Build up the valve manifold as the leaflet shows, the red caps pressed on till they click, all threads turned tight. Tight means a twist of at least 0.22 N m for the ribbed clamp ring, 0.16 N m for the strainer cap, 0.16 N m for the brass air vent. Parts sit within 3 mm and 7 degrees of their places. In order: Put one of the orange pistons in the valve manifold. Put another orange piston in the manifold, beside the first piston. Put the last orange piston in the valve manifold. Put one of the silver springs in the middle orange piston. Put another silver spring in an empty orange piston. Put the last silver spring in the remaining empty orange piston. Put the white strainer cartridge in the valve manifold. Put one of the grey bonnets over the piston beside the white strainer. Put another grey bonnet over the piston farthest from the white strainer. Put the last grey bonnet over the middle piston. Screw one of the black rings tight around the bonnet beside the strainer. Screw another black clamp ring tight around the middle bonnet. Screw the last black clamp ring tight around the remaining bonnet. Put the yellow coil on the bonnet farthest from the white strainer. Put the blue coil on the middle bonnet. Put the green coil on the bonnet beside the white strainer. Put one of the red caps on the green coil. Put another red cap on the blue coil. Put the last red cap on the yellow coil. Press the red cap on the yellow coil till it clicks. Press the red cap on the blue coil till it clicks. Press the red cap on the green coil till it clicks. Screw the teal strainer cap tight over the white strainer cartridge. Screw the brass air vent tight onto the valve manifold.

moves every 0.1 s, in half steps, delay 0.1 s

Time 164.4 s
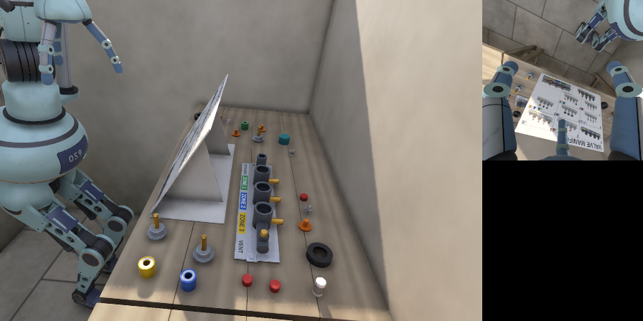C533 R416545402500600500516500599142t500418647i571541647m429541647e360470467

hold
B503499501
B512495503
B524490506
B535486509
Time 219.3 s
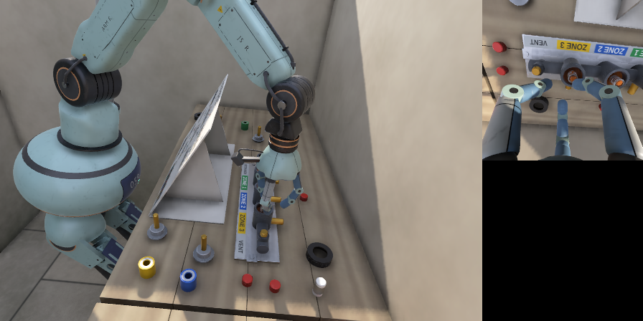C533 R528607372501600500546500589038t500472647i523514646m477513646e465494409

R550508411i501500500
R551516408
R551522408
R552528410
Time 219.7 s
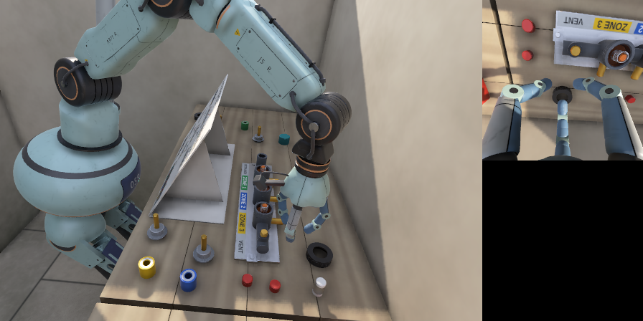C533 R539608353500600500546500589039t500472647i524514647m476513646e473506399

R549530418
R540528428
R529526449
R519520471
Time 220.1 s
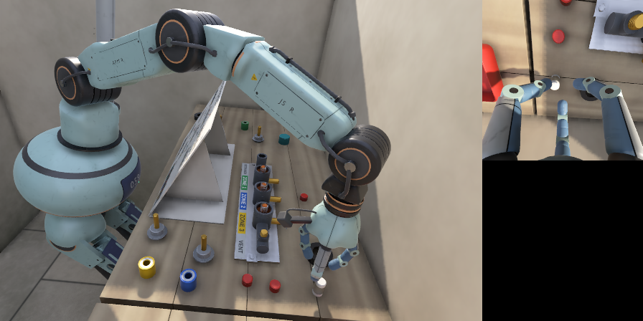C533 R548615337500600500546500589040t500472647i524514647m476513646e480526387

R507510486
R502504495
hold
hold
hold
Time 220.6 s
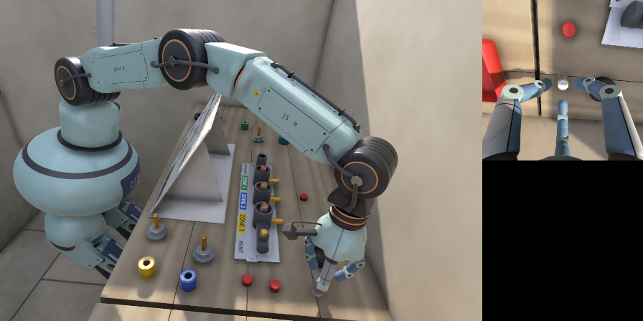C533 R549617334500600500546500589040t500472647i524514647m476513646e481533384

R501504502
R500512500
R500520500
R500522500
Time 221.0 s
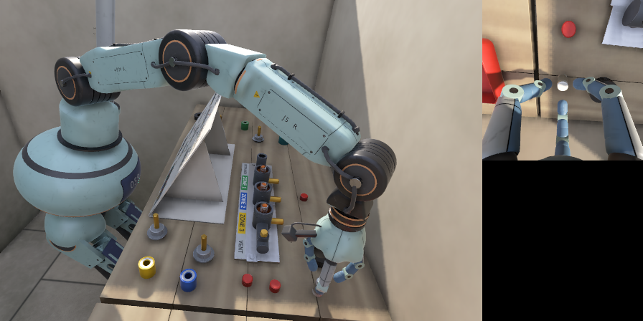C533 R549619334500600499546500589040t500472647i524514647m476513646e481533385

R500518500
R500514500
R500508500
hold
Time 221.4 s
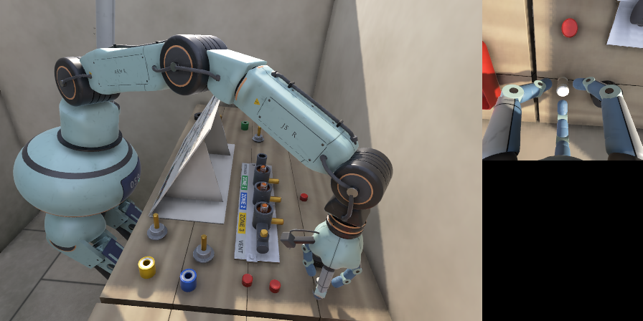C533 R549622334500600500546500589040t500472647i524514647m476513646e482535384

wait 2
Rt500512500i490494500m510495500
hold
Rt500512500i490494500m510494500
Rt500504498i495497498m505497498
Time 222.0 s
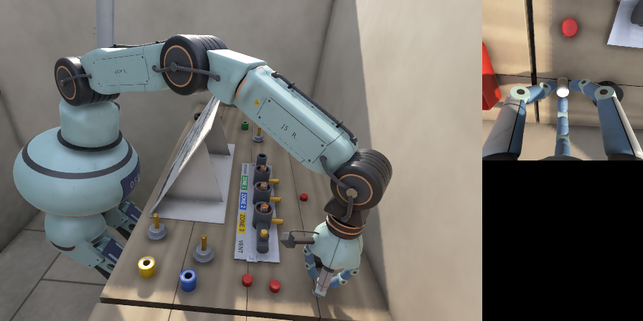C533 R549622334500600500546500589022t500482647i517509647m483510647e482535384

Rt500502500i497498500m503498500
Rt500505498i494497497m505497497
Rt500510496i488494494m511494494
Rt500514493i483491490m516491490
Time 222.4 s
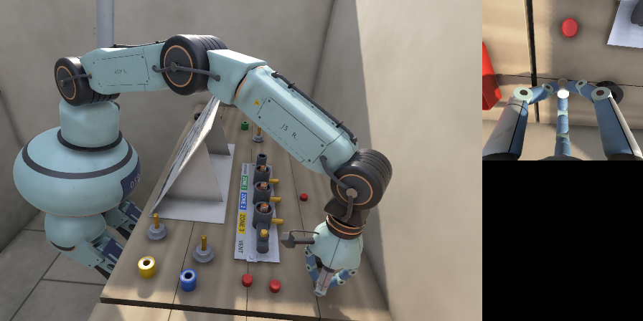C533 R549622334500600499546500589016t500485647i514508647m486508646e482535384

R499492507
R496476517t500512494m515492492
R492462533
R488456556
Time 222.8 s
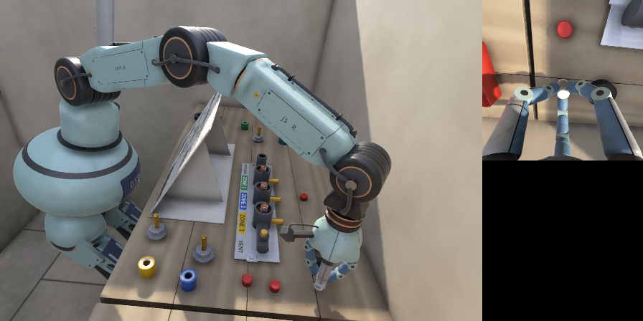C533 R549619337501600499546500589014t500486646i513508646m486508646e481532385

R486456577
R482462589
R479468597
R478472600
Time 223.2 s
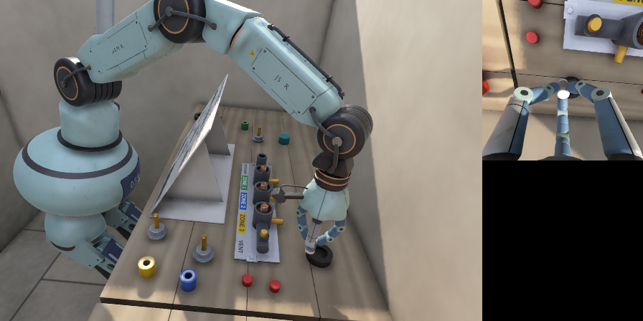C533 R545610354501600499546500589014t500486646i513508646m486508646e478515395

R479474599
R481478598
R481480596
R479482599
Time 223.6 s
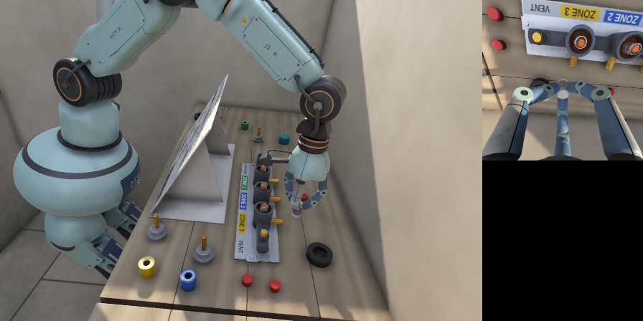C533 R541605375501600499546500589014t500486646i513508646m486508646e473501407

R479482597
R479484599
R481488598
R481490598
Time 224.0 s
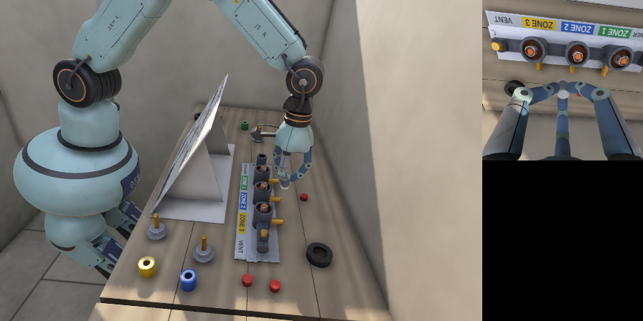C533 R537602397501600499546500589014t500486646i513508646m486508646e467493418

R479492597
R479494599
R481500596
R481506596
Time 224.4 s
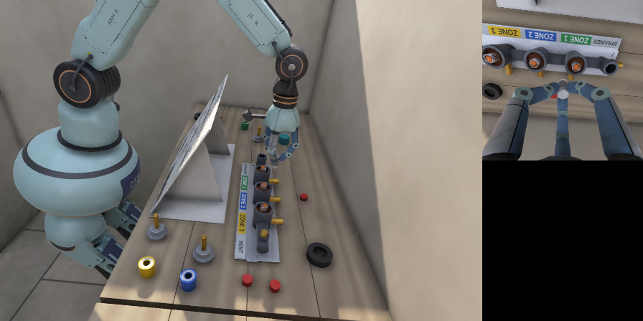C533 R533600418501600499546500589014t500486646i513508646m486508646e462487427

R481510592
R483514582
R487518564
R493518542
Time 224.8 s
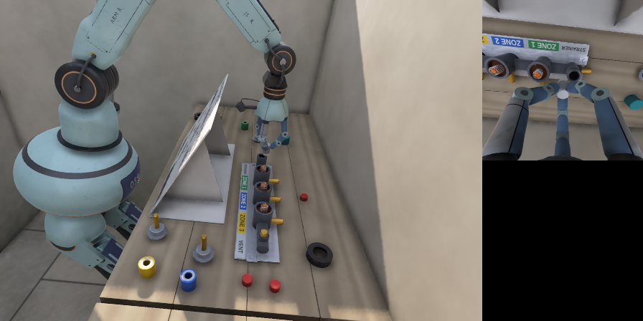C533 R529603437501600499546500589014t500486646i513508646m486508646e460486434

R496514523
hold
R498502501
hold
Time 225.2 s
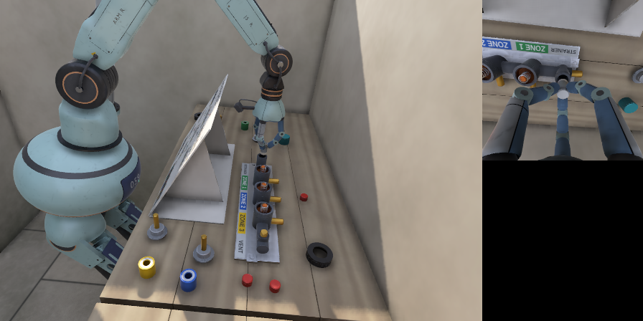C533 R528605441501600500546500589014t500486646i513508646m486508646e461486436

hold
hold
R500504500
R498510501
R498522501
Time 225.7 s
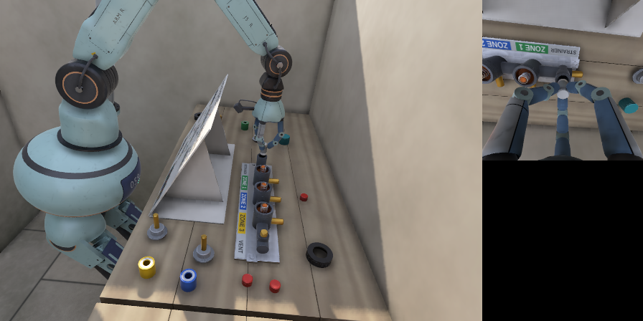C533 R528606441501600500546500589014t500486646i513508646m486508646e461486436

R500530500
R502526499
R499520498i485491491m516493492
hold
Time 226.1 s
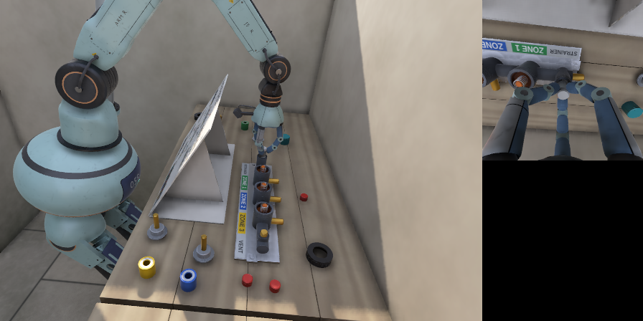C533 R528610441501600500546500589014t500486646i513508646m486508646e463488436

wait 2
Rt500508496i489493494m512494494
Rt500503499i496498498m504498498
R500510500500498500500t500499500i501500500m499500500
R500506500t500497500i502501500m497502500
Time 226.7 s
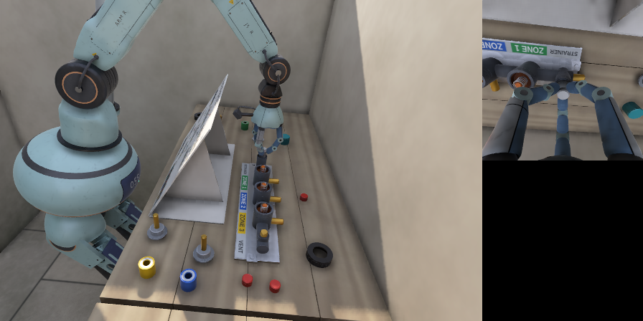C533 R528610441501600500546500589015t500486646i514508645m486508646e464488436

R501490502t500495500i504502500m496502500
R501470502500502500500m497502500
R501458502i502501500m499501500
R501460502t500497500i501501500m499501500
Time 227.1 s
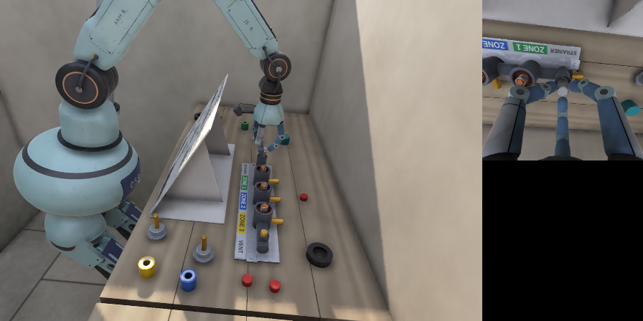C533 R528607441501600500546500589024t500481646i517510645m482510646e462487436

R503476501i501501501m499501501
hold
Rt500498501i501501501
Rm499500500
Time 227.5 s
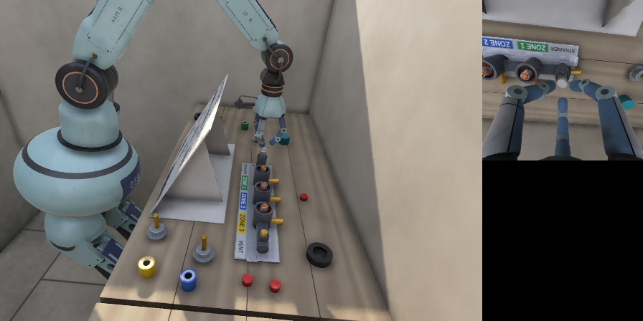C533 R528602442501600500546500589027t500479646i519511646m481511647e459485436

Rt500504501i496498500m504497500
Rt500505500
R500502500t500506500i496498500
R500506500t500506500i496498500m505497500
R500506500t500505500i496498500m505498500
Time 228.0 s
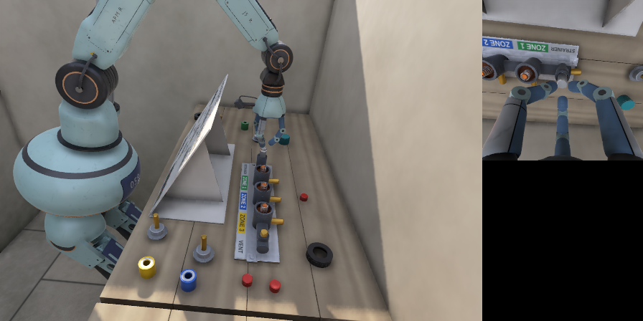C533 R528603442501600500546500589020t500482647i516509647m484509647e460485436

R500506500t500505500i496497500m505498500
R500506500t500506500i496497500m505497500
R500506500t500505500i496497500m505497500
R500506500t500506500i495498500m505497500
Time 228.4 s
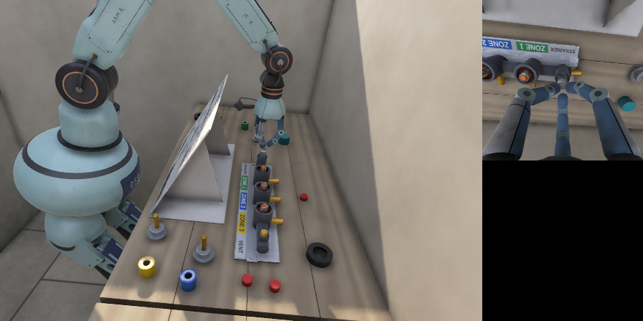C533 R528604442501600500546500589009t500488647i511506647m489506647e460486436

Rt500505500i495498500m505497500
R500504500i495498500m505497500
R500510500t500503498i497498498m503498498
R500516500t500506497i494496497m507495496
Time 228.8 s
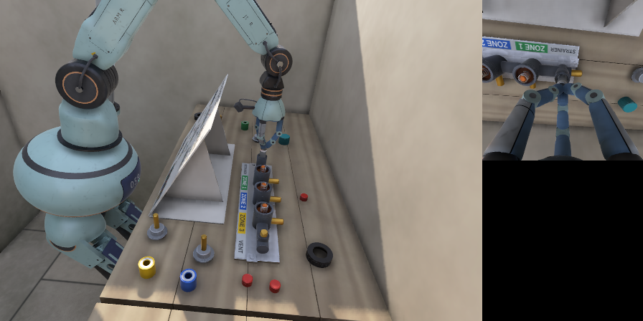C533 R528605442501600500546500589000t500493648i508505648m493504648e461486436

R497530499t500509496i491495495m510494494
R497542499t500514493i484491490m517490489
R500540500t500519490i478487485m522486484
R500530500
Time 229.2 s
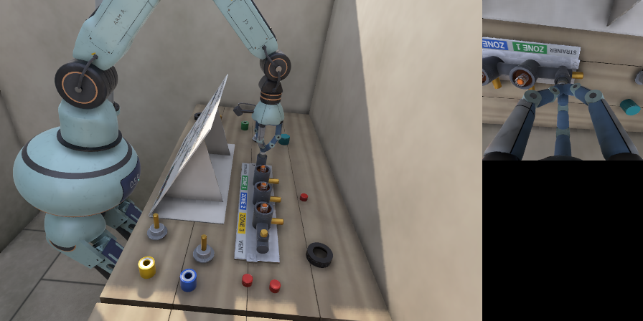C533 R528609442501600500546499589000t500495647i506504647m494504647e463488436

Rt500517490
hold
hold
R499512503t500514491i482489487m518488486
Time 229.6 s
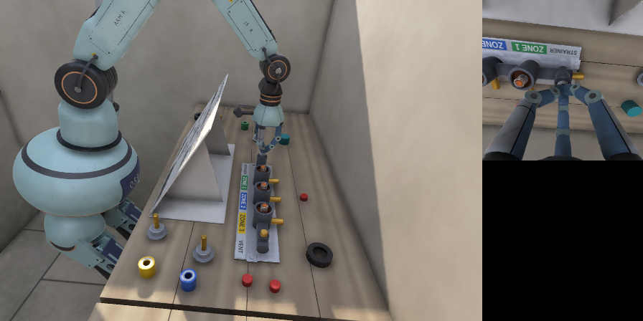C533 R528609441502600500547499589000t500495647i506504647m495505647e463488436

R499496509t500501496i494496494m506495494
R501486523t500487499i509504499m491504499
R501478540t500483500i514508500m486507500
R501482562
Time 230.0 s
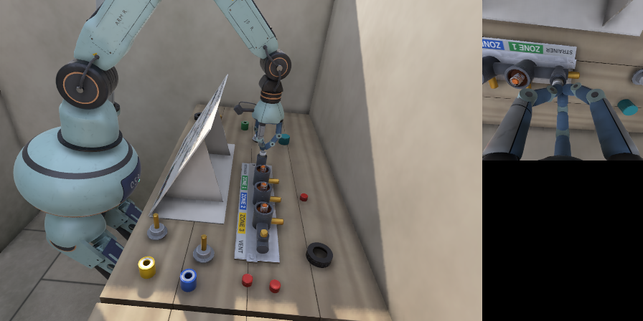C533 R528607445501600500547500588004t500489645i508505645m492505645e462487437

R503492577
R502500585501500502500
R504504589m498501500
R504506589
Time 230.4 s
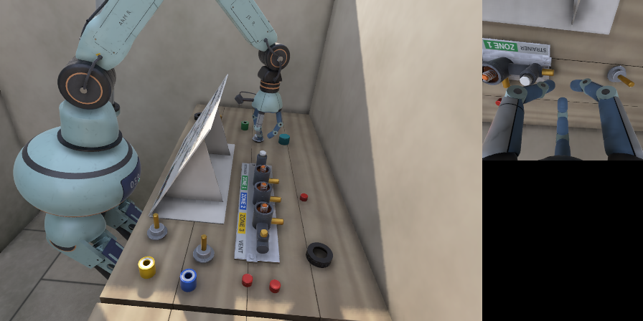C533 R529606462500600500547500588029t500477647i520512646m481511647e462488442

R504508589
R504510589
R502512590
R502512579
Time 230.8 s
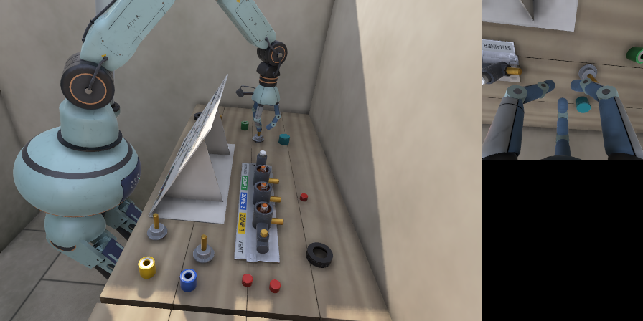C533 R529608481500600500547500588030t500477647i520512646m480511646e465492451

R502510568
R502508547
R501508530
hold
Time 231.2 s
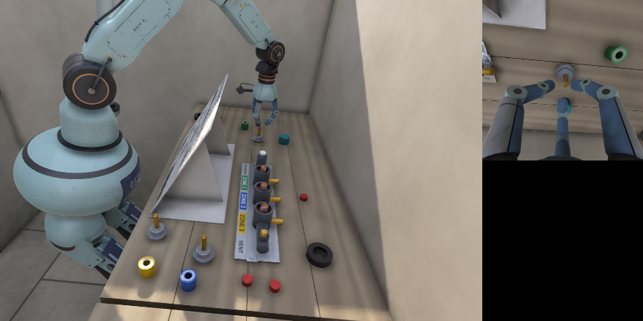C533 R530610494500600500547500588030t500477647i520512646m480511646e468496458

R500502504
R500500500
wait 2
R500512500
R500526500
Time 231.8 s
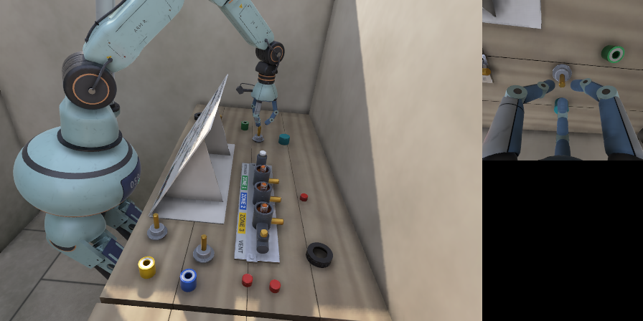C533 R530610496500600500547500588030t500477647i520512646m480511646e468497459

R500540500
R500546500
R499540498
R500526500
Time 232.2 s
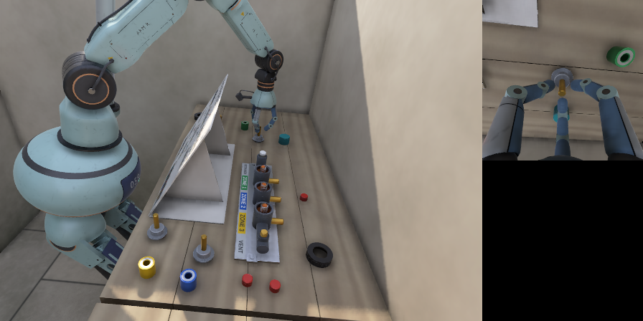C533 R530618496500600500547500588030t500477647i520512646m480511646e471500461

R500512500
hold
hold
R500500500
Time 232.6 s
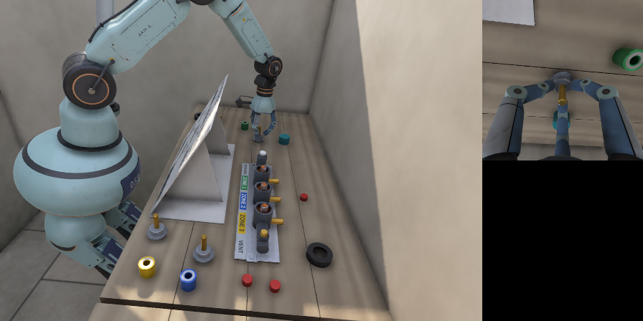C533 R530621495500600500547500588030t500477647i520512646m480511646e472502461

Rt500505500i496498500m504498500
hold
Rt500505500i496498500m504498500
Rt500505500i496497500m504498500
Rt500505500i496497500m504498500
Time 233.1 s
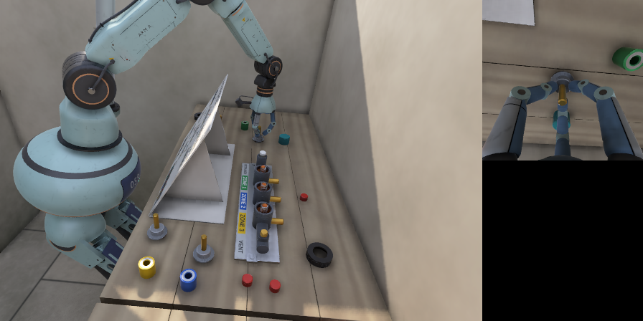C533 R530621495500600500547500588021t500482647i516510646m484509646e472502461

Rt500505500i496497500m504498500
Rt500505500i496498500m504497500
Ri496498500m504497500
Rt500502499i497498499m503498499
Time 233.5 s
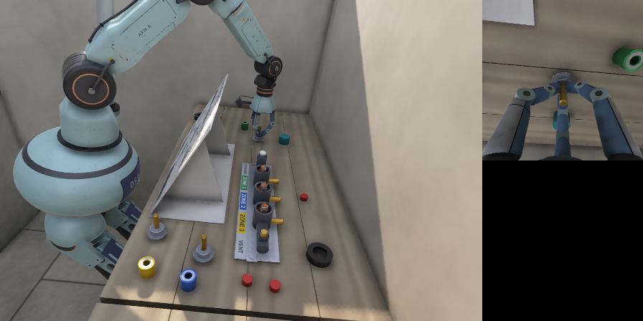C533 R530621495500600500547500588011t500488647i512507647m488507647e472502461

Rt500506496i491494494m508496495
Rt500510494i486492491m513493492
Rm512493492
R499498498m511494493
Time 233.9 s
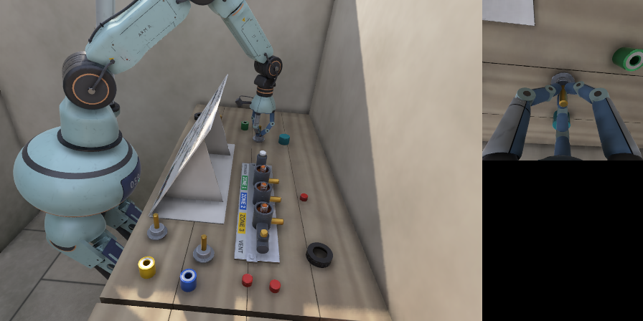C533 R530621495500600500547500588007t500489646i511506646m490505646e472502461

R500486489
R499470477
R497460456i488492492
R498454436
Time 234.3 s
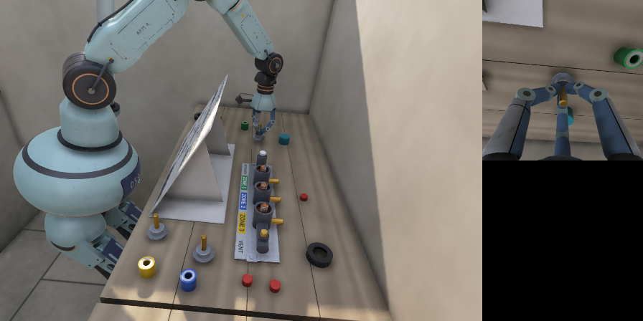C533 R529617492500600500547500589007t500489646i511506646m490505645e471500459

R498452419
R498450408
R495452403
R495456403t500511494i486491491m513494492
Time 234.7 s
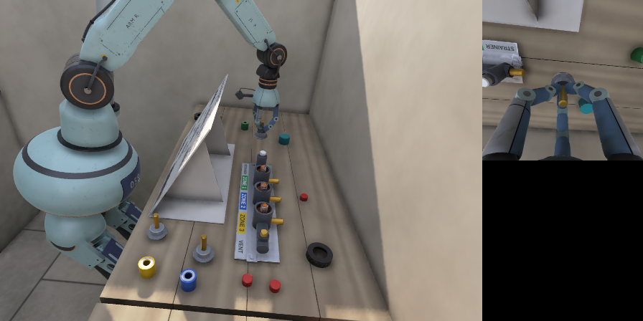C533 R529607474501600501547499588007t500489646i511506646m490505645e465491450

R496462405t500509495i488492493m511495494
R497468406t500511494i486491491m513494492
R496478405t500510495i487491492m512494493
R496488405i488492493m511494494
